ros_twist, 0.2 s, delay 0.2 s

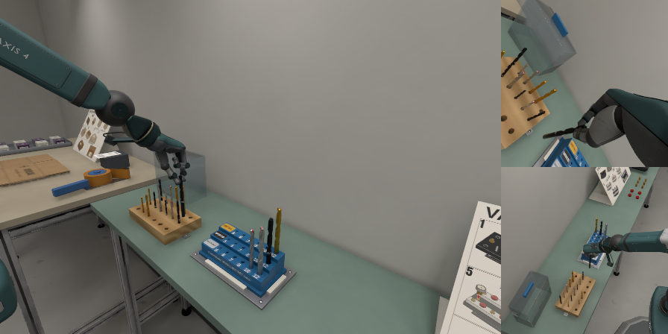R 489 -174 207, 5 -26 -96, 99 -9 8, 0, tips 15 37 124, 16 57 126, 6 45 63. Base. Camera 15 -613 460, 85 40 -33, 43 -90 2

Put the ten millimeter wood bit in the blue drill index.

twist: {linear: {x: -0.013, y: -0.232, z: 0.017}, angular: {x: 0.01, y: -0.02, z: -0.42}}
gripper: {position: 0.001}
thumb: {thumb_x: 0.000, thumb_y: 0.000, thumb_z: 0.000}
index: {index_x: 0.000, index_y: 0.000, index_z: 0.000}
middle: {middle_x: 0.000, middle_y: 0.000, middle_z: 0.000}
cmd_vel: {linear: {x: 0.000, y: 0.000}, angular: {z: 0.00}}
